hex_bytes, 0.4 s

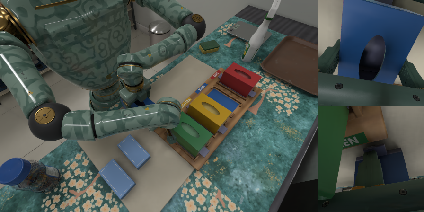R -33 572 311, -22 90 38, -78 7 -62, 0. L -97 540 365, -1 100 0, 70 0 72, 82. Base. Camera 609, -2 83 55, 100 2 0

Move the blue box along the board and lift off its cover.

7FB803808800800800FFF7FE802744800800800586800800800
